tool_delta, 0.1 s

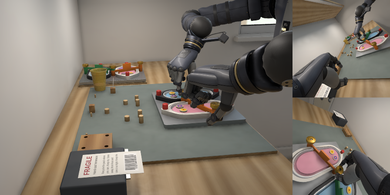R 117 286 876, 0 100 0, -73 0 -68, 13, tips 15 27 124, 15 65 126, 7 45 63, -10 43 56, -22 42 51. L 107 213 515, -23 91 34, 50 41 -76, 22, tips 15 -21 124, 15 -72 125, 6 -43 74, -10 -40 66, -22 -39 59. Base. Camera 360, -1 33 94, 100 3 0

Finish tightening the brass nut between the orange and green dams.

R500500500500500554487t501512497i502486496m500499500r500500500l501499501 L500500500500500500499t500501500i501500500m500500500r500500500l500500500 B500500500
